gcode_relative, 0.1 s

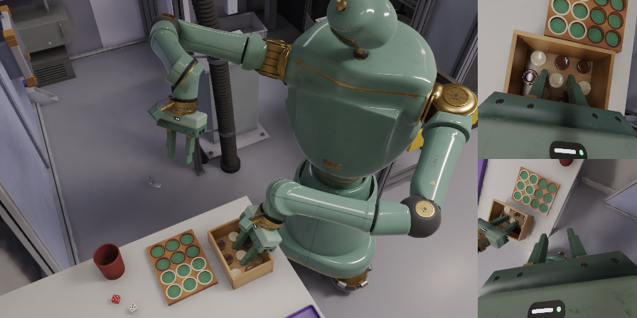R 516 -308 204, 38 5 -92, 4 -100 -4, 38. L 594 -96 23, 43 -33 -84, -61 -79 0, 38. Camera 1044 151 943, -59 -32 -74, -47 88 -1

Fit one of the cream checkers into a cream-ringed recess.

T2 G91 G1 X-0.3 Y-0.5 Z0.3 A0.0 B0.0 C0.0 S23.3
